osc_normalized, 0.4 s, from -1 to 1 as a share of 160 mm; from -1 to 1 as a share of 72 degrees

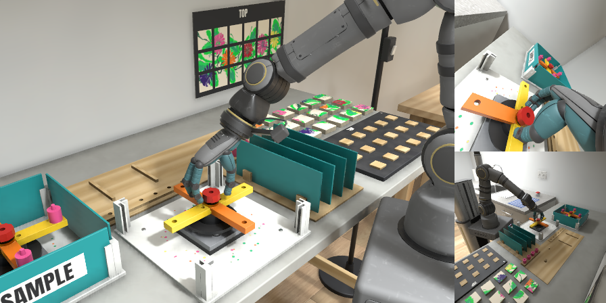R 441 132 80, -1 -1 -100, 70 71 -2, 41, tips 13 12 105, 20 66 106, 6 66 106. Base. Camera 133 714 478, 39 -81 -43, -90 -43 0

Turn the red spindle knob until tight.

[0.000, 0.003, 0.000, 0.002, 0.002, 0.663, -0.02, 0.000, 0.000, 0.000, 0.000, 0.000, 0.000, 0.000, 0.000, 0.000, 0.000, 0.000, 0.000]
